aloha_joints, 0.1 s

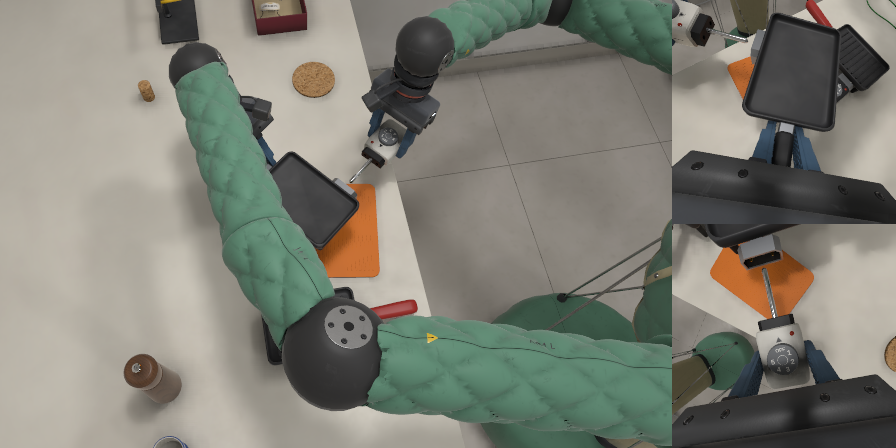R joints 66 26 -59 113 -104 100 -2, 688 44 110, 4 26 -97, 98 -18 -1, 54. L joints 103 29 -113 73 123 -107 31, 843 209 112, -57 9 -82, 17 99 0, 22. Torso joints 604. Camera 528 599 1017, 16 -37 -92, -87 -49 4
[1.791, 0.507, -1.980, 1.277, 2.152, -1.868, 0.543, 0.20, 1.144, 0.446, -1.037, 1.965, -1.819, 1.750, -0.034, 0.49, 0.604]

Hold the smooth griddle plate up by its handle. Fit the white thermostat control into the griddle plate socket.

[1.790, 0.503, -1.981, 1.269, 2.158, -1.880, 0.541, 0.00, 1.144, 0.442, -1.039, 1.966, -1.828, 1.745, -0.032, 0.40, 0.604]
